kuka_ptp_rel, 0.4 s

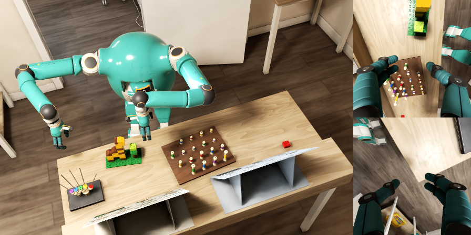R joints 80 99 -51 116 100 -87 49, 431 -369 914, 1 0 -100, 99 -15 1, 52, tips 0 -35 145, 12 34 146, -12 34 146. L joints 114 51 -61 106 -80 101 -90, 452 59 990, 2 -2 -100, -99 -13 -2, 59, tips 0 39 145, 12 -37 147, -12 -37 146. Torso joints 401. Base. Camera 1427 280 2362, -61 -4 -79, 1 100 -6

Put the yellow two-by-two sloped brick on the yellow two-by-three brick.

R: GRIP(52.5)
L: PTP_REL {A1 -1.59, A2 4.79, A3 1.48, A4 2.35, A5 0.90, A6 0.58, A7 -2.42}
L: GRIP(59.4)
